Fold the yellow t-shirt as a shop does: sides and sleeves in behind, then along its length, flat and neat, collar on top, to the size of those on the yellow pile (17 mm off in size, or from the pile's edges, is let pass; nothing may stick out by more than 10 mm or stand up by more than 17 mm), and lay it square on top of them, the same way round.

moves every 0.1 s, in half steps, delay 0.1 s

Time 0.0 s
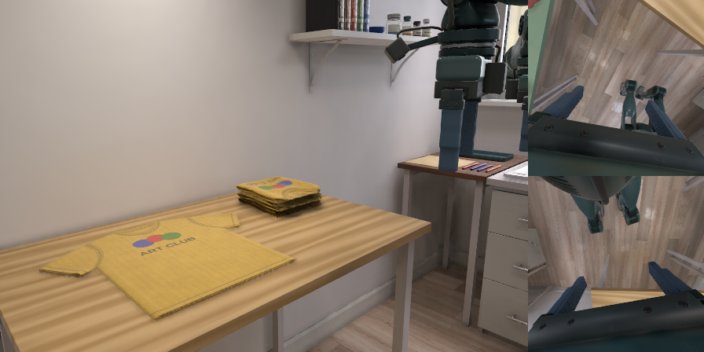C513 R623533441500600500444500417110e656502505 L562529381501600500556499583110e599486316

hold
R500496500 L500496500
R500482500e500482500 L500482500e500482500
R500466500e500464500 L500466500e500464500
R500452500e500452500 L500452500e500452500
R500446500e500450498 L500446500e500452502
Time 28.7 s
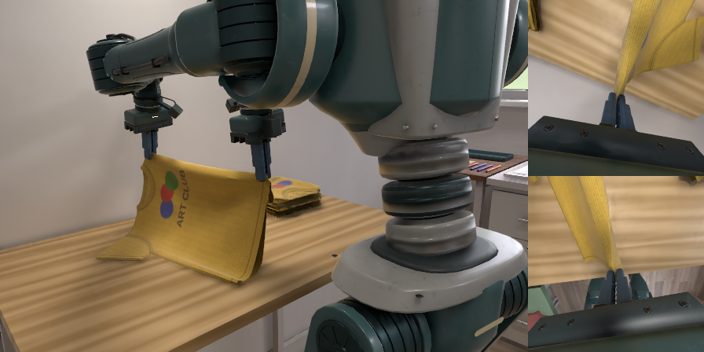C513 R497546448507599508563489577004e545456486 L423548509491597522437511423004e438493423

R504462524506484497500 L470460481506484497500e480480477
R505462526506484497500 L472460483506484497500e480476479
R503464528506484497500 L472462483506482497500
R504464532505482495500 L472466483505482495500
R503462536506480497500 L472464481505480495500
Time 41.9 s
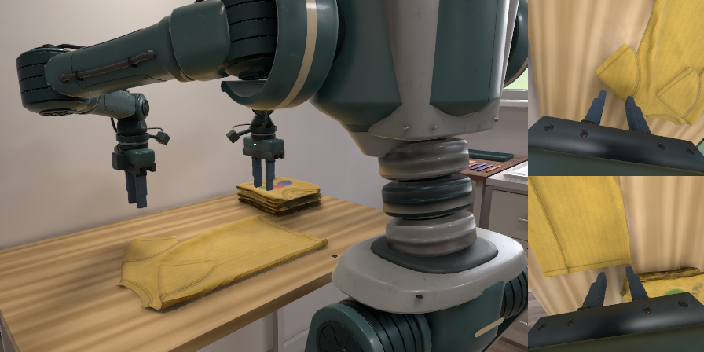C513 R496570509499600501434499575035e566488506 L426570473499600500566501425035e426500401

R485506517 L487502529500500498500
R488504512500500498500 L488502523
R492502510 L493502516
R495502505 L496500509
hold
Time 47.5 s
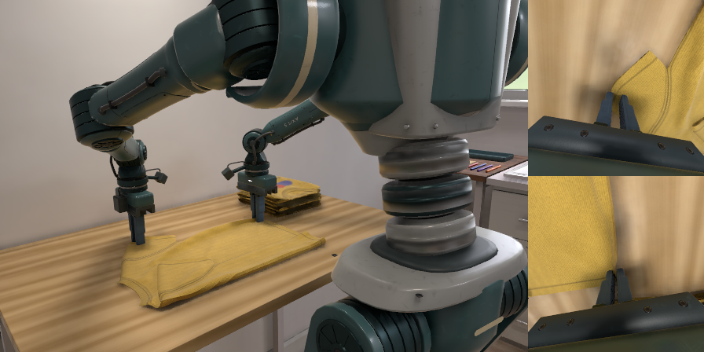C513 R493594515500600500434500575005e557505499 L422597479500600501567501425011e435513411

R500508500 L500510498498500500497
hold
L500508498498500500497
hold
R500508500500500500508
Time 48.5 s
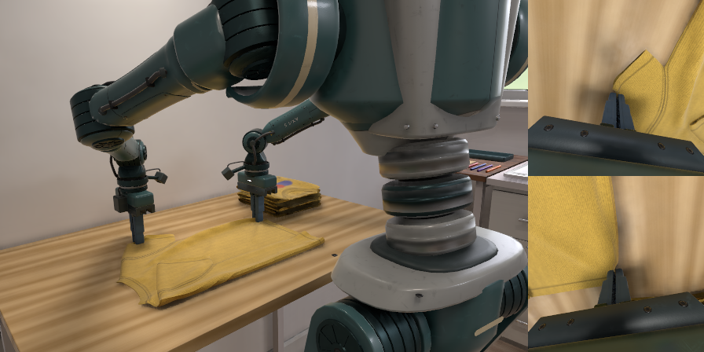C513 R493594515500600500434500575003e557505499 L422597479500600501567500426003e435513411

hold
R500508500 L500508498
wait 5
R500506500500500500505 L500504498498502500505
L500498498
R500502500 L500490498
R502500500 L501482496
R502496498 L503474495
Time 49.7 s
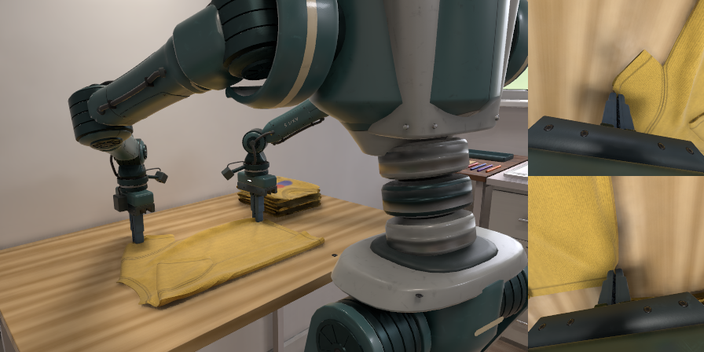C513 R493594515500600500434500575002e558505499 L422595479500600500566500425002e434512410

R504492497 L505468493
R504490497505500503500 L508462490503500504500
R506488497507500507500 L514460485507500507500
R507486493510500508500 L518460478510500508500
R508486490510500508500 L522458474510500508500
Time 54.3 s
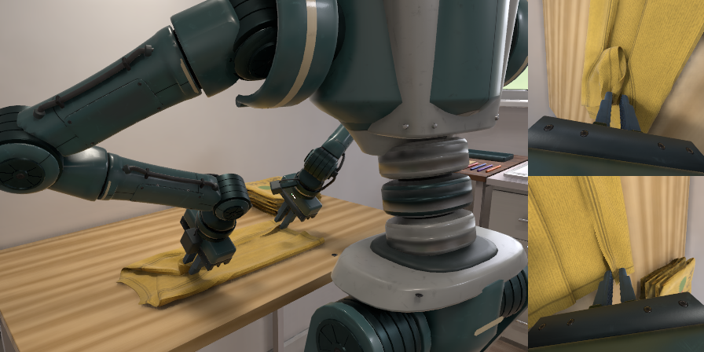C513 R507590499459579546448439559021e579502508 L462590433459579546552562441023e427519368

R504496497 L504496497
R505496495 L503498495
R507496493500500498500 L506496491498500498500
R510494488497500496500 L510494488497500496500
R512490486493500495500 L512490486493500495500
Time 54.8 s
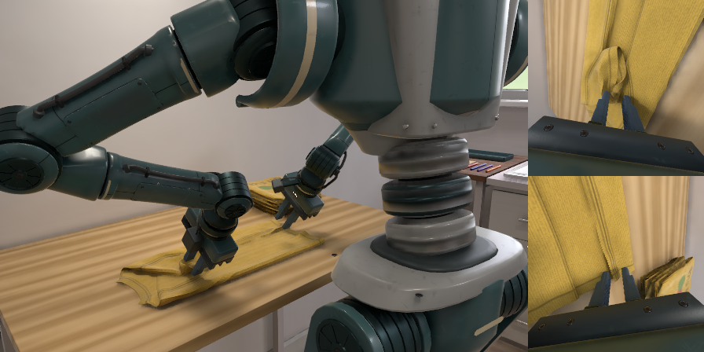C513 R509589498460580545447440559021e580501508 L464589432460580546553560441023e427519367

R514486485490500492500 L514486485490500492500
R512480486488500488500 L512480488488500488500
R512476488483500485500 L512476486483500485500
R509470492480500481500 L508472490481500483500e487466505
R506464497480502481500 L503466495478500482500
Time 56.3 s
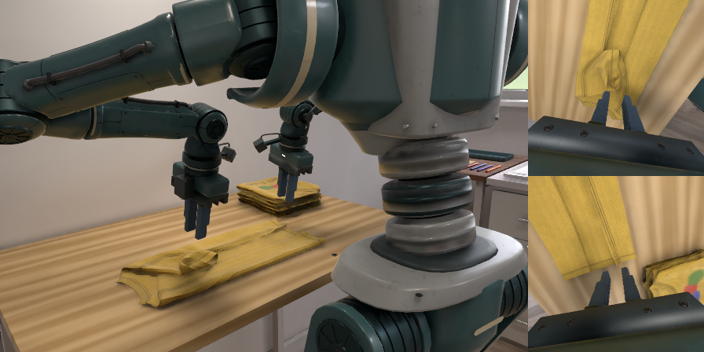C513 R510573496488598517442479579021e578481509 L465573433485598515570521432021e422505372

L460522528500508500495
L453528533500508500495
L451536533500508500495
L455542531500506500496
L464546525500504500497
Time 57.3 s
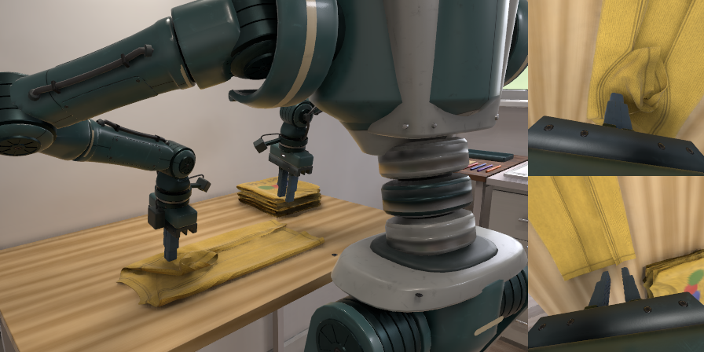C513 R510573496488598517442479579021e578481509 L450591443487598516565521427000e423509374

L518508487
L521504484
L521502484
L523500483
L523500483
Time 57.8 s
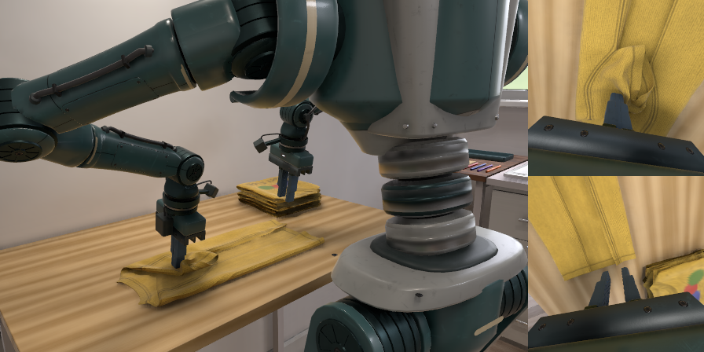C513 R510573496488598517442479579021e578481509 L456593439487598516565521427000e424511373

L523500483e500500502
L521500484
L524500485
L523500483
L523500483
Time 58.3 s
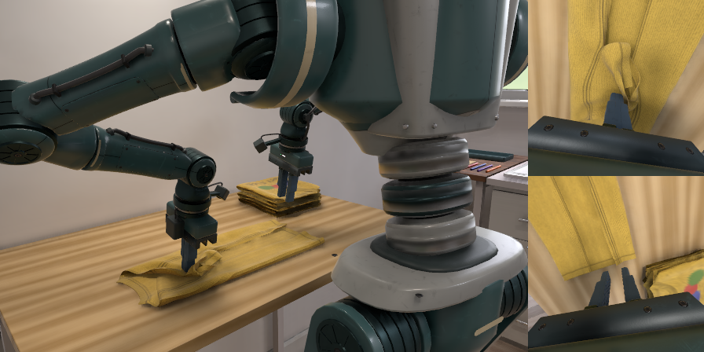C513 R510573496488598517442479579021e578481509 L462593435487598516565521427000e424512372

L523500483
L523502483
L523502483
L523500483
L523500483
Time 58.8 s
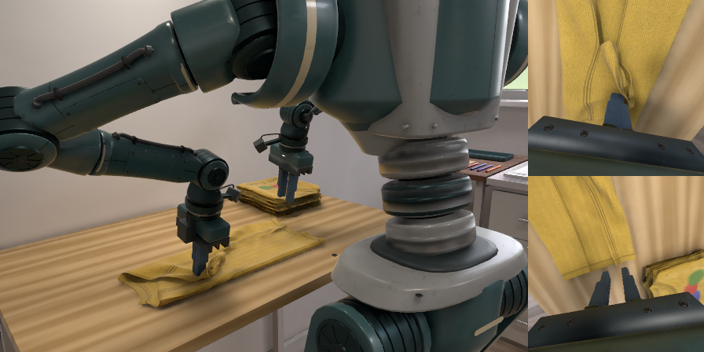C513 R510573496488598517442479579021e578481509 L468593431487598516565521427000e425514372

L523500483
L519496484498500498500
L518488487493500495500
L515478493490496492500
L510468500490492490500
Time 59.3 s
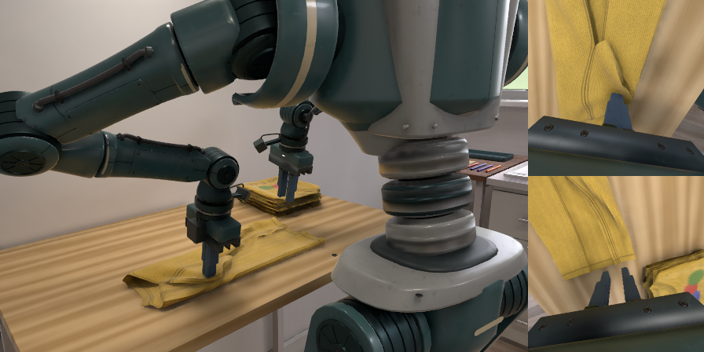C513 R510573496488598517442479579021e578481509 L473590427490599512566516427000e425514373

L503458508490486490500
L499450514490482490500
L496444523490480492500
L495444529493478493500
L494450534495476493500e495478527
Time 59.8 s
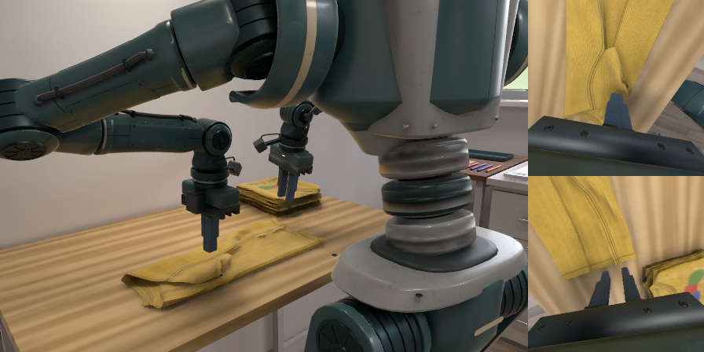C513 R510573496488598517442479579021e578481509 L473577432497600503578505438000e423510376

L496460531494478491500
L498476521497486494500
hold
hold
L500500500500500500500
hold
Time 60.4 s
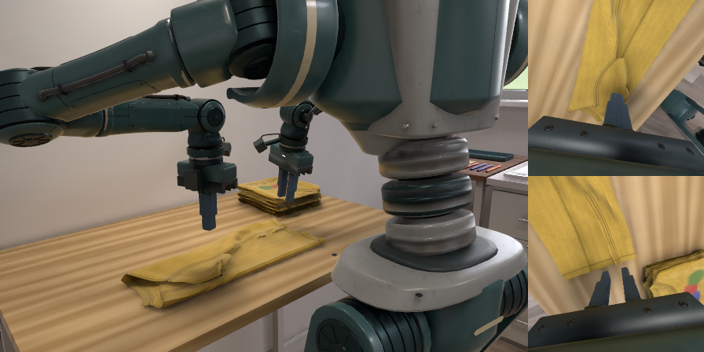C513 R510573496488598517442479579021e578481509 L472572436500600500584500446000e423507380

L498500500500498500530
L493502497500494500500
L487502496500488500500
L479502494500478500500
L472500491500470500500
L470502489500466500500
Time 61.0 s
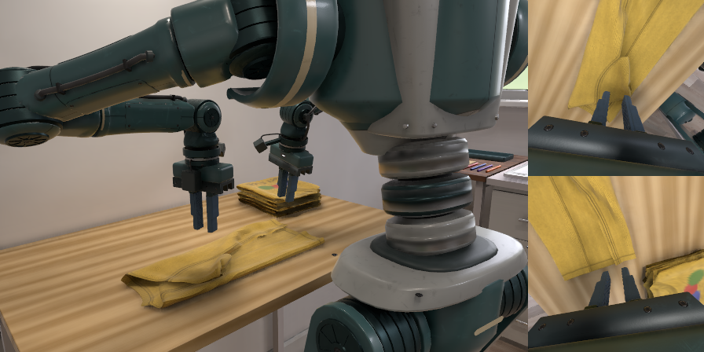C513 R510573496488598517442479579021e578481509 L469572435500600500590500457030e422506376

L470502489500464500500
L470504489500462500500
L468504490500462500500
L470504489500464500500
L472504491500462500500
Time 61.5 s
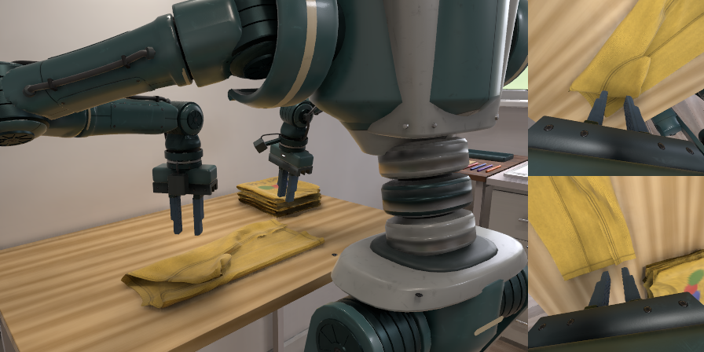C513 R510573496488598517442479579021e578481509 L461573433500600500599500488030e422505369

L474506491500462500500
L474506491500462500500
L476506490500462500500
L478506492500462500500
L480508493500464500500
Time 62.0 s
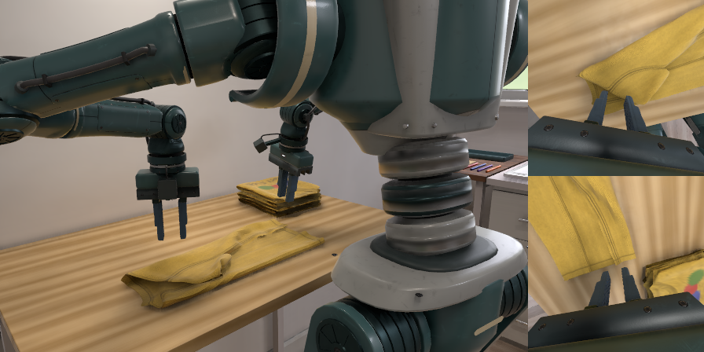C513 R510573496488598517442479579021e578481509 L454574430500600499597500523030e422504364

L480508493502464500500
L482510493502464500500
L482512491500464500500
L482514493500464500500
L482516493500464500500
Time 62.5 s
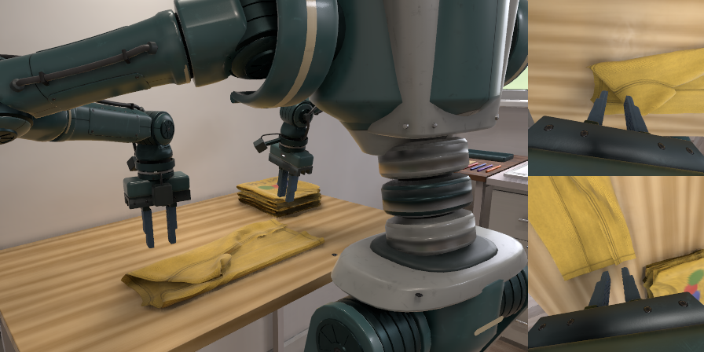C513 R510573496488598517442479579021e578481509 L449577428500600500585500553030e423504360

L484518493500464500500
L485518495500464500500e499496496
L485520495500466500500
L487520496500466500500
L489520494500466500500
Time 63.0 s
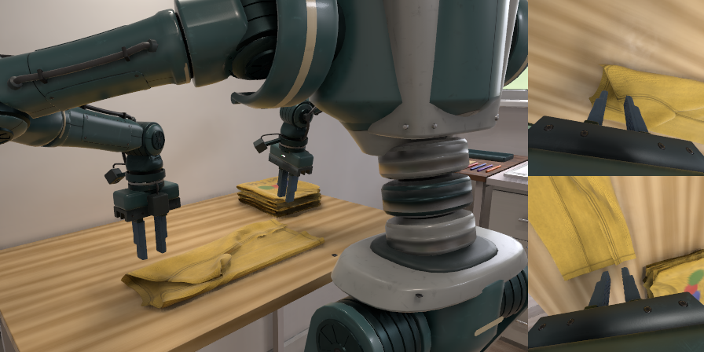C513 R510573496488598517442479579021e578481509 L445582427500600499563500577030e423504359

L491518496502470502500
L493516497502476502500
L496512499500482500500
hold
hold
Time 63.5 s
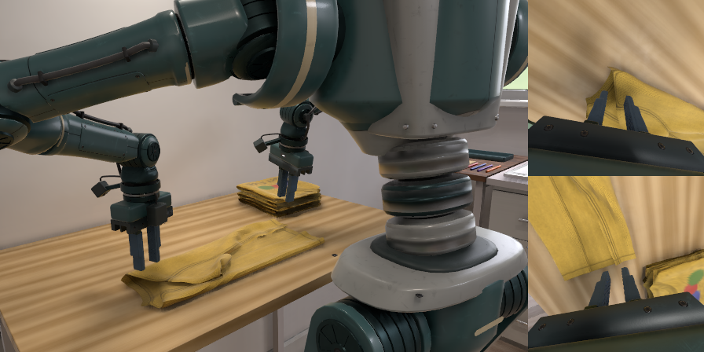C513 R510573496488598517442479579021e578481509 L443586426500600500544500590030e423505358

hold
L500506500
L500512502
L502520502
L503526504
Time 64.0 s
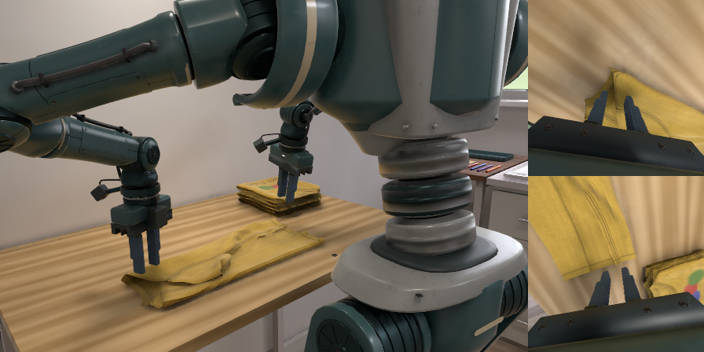C513 R510573496488598517442479579021e578481509 L443588426500600500545500590030e424506359

L503528504
L502528502
L502524502
L502516502502500500500
L500508502
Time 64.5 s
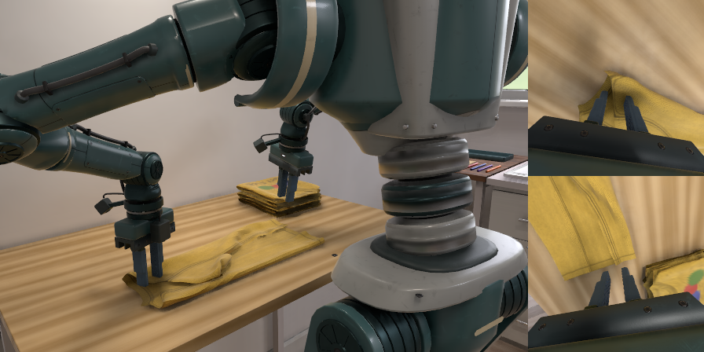C513 R510573496488598517442479579021e578481509 L444594427500600500545500589030e424509361

hold
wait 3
L500502500
L500504500
L500506500
hold
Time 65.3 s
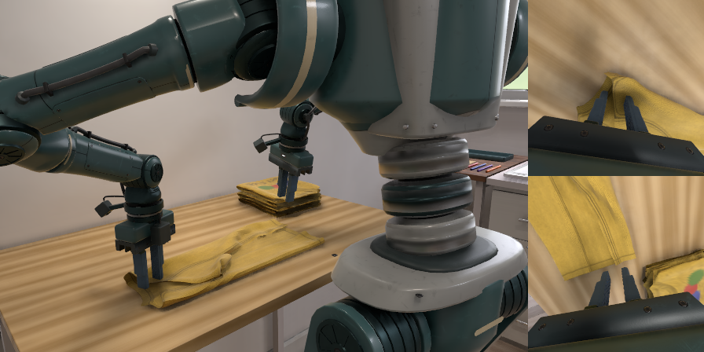C513 R510573496488598517442479579021e578481509 L444595427500600500545500590030e424510361

hold
L500504500
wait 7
L500504500498500500497
hold
L500504498500500500497
hold
L500504498498500500497
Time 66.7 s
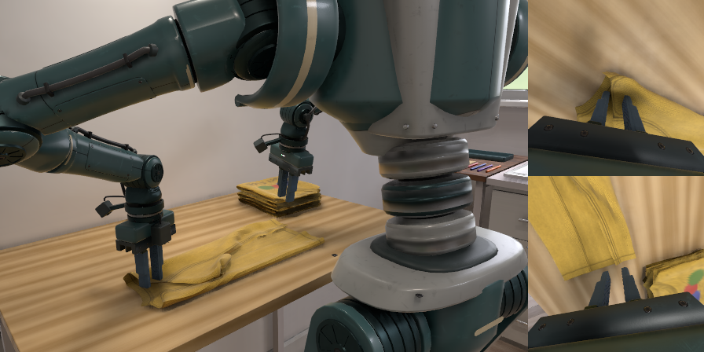C513 R510573496488598517442479579021e578481509 L444595427500600501545499590024e424510361

hold
L498504498498500500497
hold
L499504496500500500497
hold
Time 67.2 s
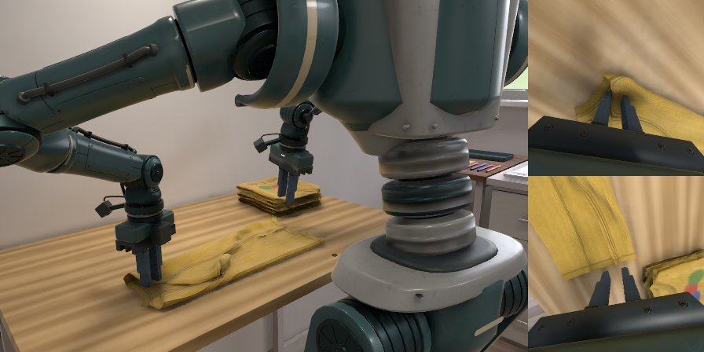C513 R510573496488598517442479579021e578481509 L444595427501600501545499590016e424510361

L499504496498500502497
hold
L500506498498500500497
hold
L500504498498500500497
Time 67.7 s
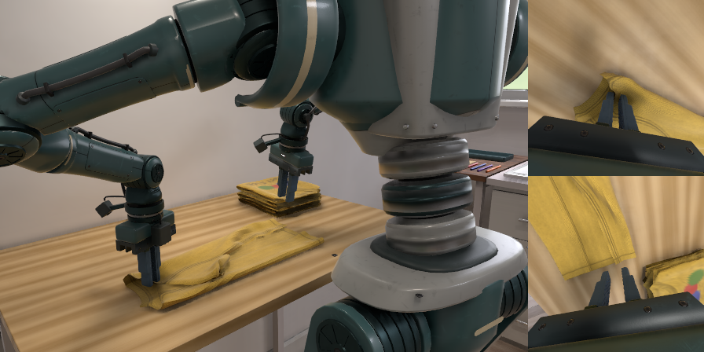C513 R510573496488598517442479579021e578481509 L444595427500600501545499590010e424510361

hold
L499504496500500500497
hold
hold
hold
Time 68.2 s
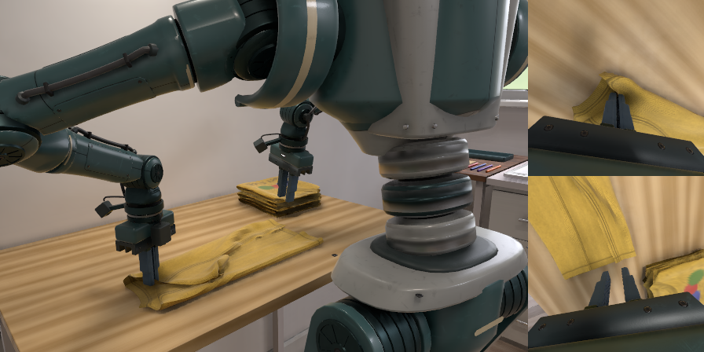C513 R510573496488598517442479579021e578481509 L444595427500600501544499590002e424510361

L500506498
L500504498498500500508
hold
L500506498
hold
L500504498
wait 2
L500500498498500500506
L500496498
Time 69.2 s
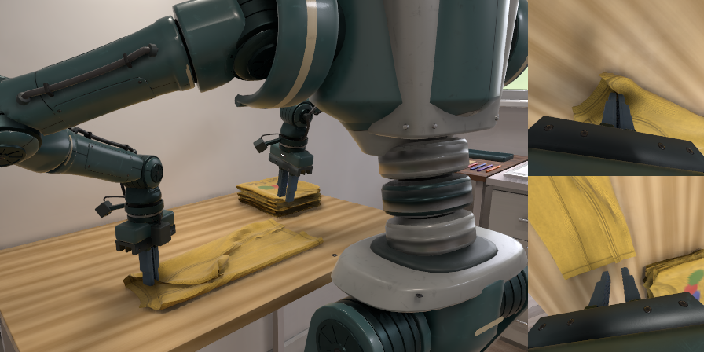C513 R510573496488598517442479579021e578481509 L444595427500600501544499590003e424510361

L500490498
L500484498500502500500
L498478500
L498476502
L498474502498502500500
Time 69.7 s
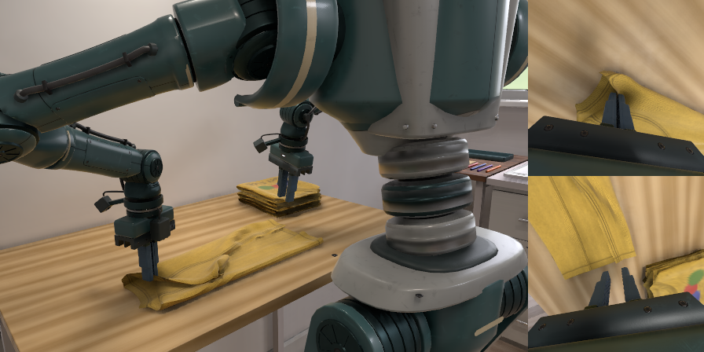C513 R510573496488598517442479579021e578481509 L444591427500600500545500589002e424508360

L498476502
L497478505500504500500
L495480507500506500500
L490482510500506500500
L486484513500506500500
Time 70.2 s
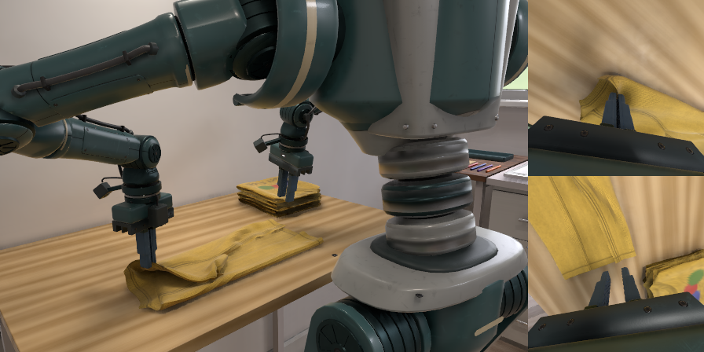C513 R510573496488598517442479579021e578481509 L443585428500600500548500587002e423506360

L484488515500506500500
L485490517500508500500
L483496517498508500500
L483502517500506500500
L481508520500506500500
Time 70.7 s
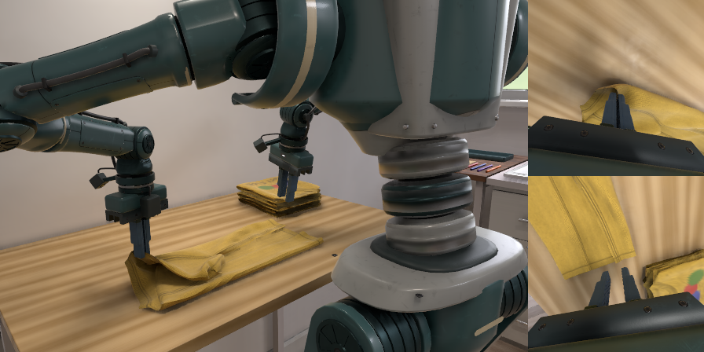C513 R510573496488598517442479579021e578481509 L439583432500600499554501584002e423506363

L481512520500506500500
L481514520500508500500
L481514520500508502500
L483514517500506502500
L486516515500504500500
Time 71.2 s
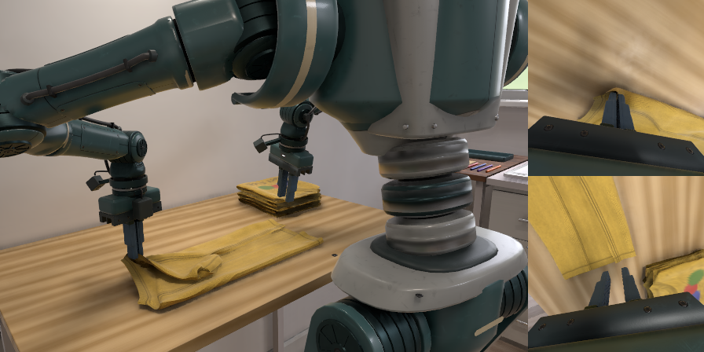C513 R510573496488598517442479579021e578481509 L434586437500600499559501581002e423509367

L488520512500504500500
L490520512500506500500
L490518510
L491516508500502500500
L495514505500502500500
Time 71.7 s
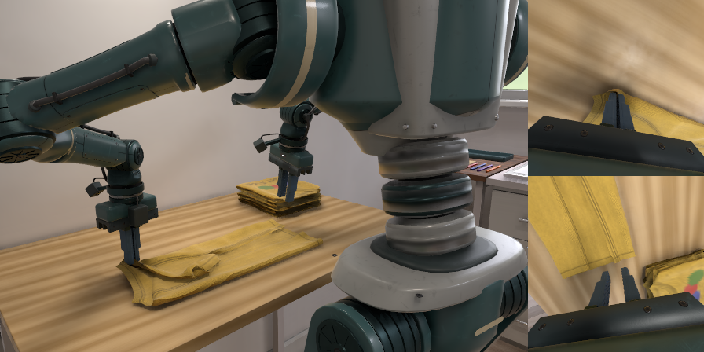C513 R510573496488598517442479579021e578481509 L431591440500600499561501579002e424511371

L496510503
hold
hold
hold
L500500500500500500524
L500498500
